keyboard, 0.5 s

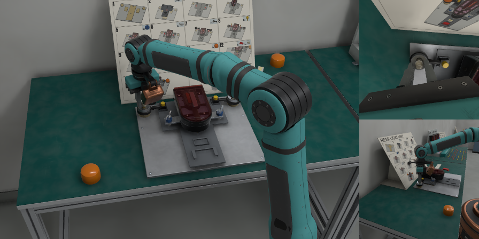R -121 970 1129, 0 100 0, 88 0 47, 26. Base. Camera 1035, 1 68 73, 100 -1 0

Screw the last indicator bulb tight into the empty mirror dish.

> f2 x11
